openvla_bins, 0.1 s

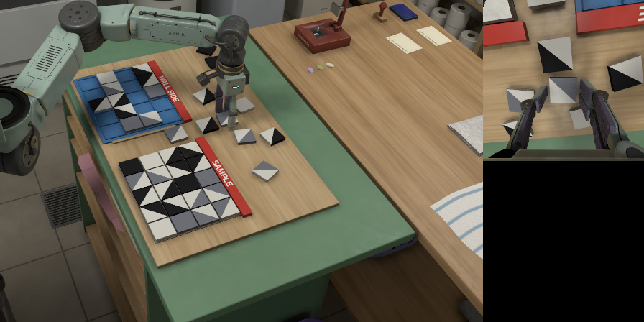R -37 -125 1605, -7 71 70, -33 -68 65, 56. Base. Camera 1081, 8 -71 -70

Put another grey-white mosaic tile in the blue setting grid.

128 128 128 128 128 128 94 128 128 128
